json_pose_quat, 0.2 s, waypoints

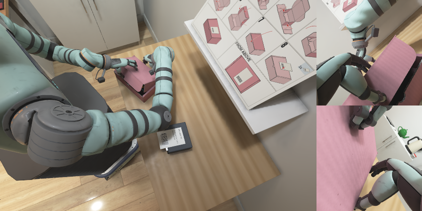R 484 -18 802, 5 0 -100, 4 100 0, 70, tips 12 -2 104, 18 81 105, 3 81 106. L 358 -7 870, 25 -16 -95, -91 30 -29, 63, tips 14 0 105, 18 -76 105, 4 -75 105. Base. Camera 147 -422 1506, 27 27 -92, 72 -70 1
{"right": {"position": [0.484, -0.018, 0.802], "rotation": [0.026, 0.019, 0.999, 0.001], "gripper": 0.070, "thumb": [0.012, -0.002, 0.104], "index": [0.018, 0.081, 0.105], "middle": [0.003, 0.081, 0.106]}, "left": {"position": [0.358, -0.007, 0.870], "rotation": [0.057, -0.575, 0.804, -0.141], "gripper": 0.063, "thumb": [0.014, 0.000, 0.105], "index": [0.018, -0.076, 0.105], "middle": [0.004, -0.075, 0.105]}, "base": [0.000, 0.000, 0.000]}

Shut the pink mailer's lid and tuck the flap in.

{"right": {"position": [0.484, -0.019, 0.802], "thumb": [0.013, -0.002, 0.104]}, "left": {"position": [0.371, -0.007, 0.857], "rotation": [0.064, -0.574, 0.803, -0.147], "thumb": [0.013, -0.001, 0.105], "index": [0.018, -0.078, 0.105], "middle": [0.004, -0.077, 0.105]}}
